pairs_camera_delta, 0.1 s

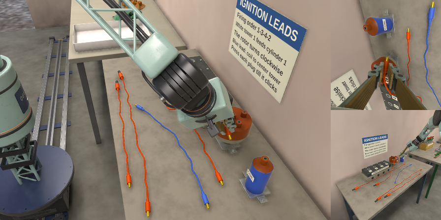R 186 52 797, 46 32 83, -88 31 37, 14. Camera 712, 0 -77 -64

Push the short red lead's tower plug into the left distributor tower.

position x=-6 y=-17 z=+3 rotation rx=+8.8 ry=+4.1 rz=+2.1 grip=-14
